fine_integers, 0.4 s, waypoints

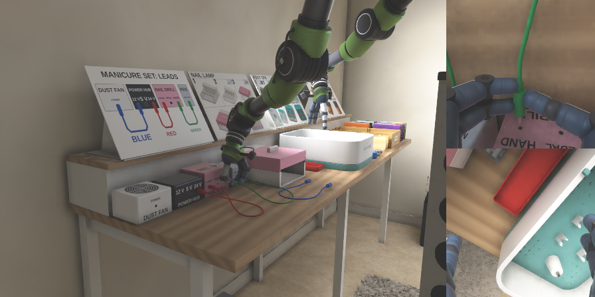R 657 -248 203, 5 0 -100, 92 -39 5, 126, tips 0 -75 146, 12 74 147, -12 74 147. L 523 241 29, 6 -13 -99, -33 93 -14, 5, tips 0 11 128, 12 -10 130, -12 -12 130. Base. Camera -458 824 355, 86 -47 -17, -48 -88 0
65745,-24805,20309,25944,17249,711,12610,0,-7492,14556,1152,7381,14667,-1152,7380,14667,52269,24079,2904,-5238,30560,-2152,510,0,1107,12775,1151,-1049,12992,-1151,-1177,13019,0,0,0

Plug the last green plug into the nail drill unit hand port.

65718,-24782,20328,25818,17248,867,12610,0,-7483,14560,1151,7361,14675,-1152,7361,14675,53072,24406,2989,-5246,30560,-2144,0,0,157,12195,1152,-290,12606,-1151,-315,12591,-8,-36,3
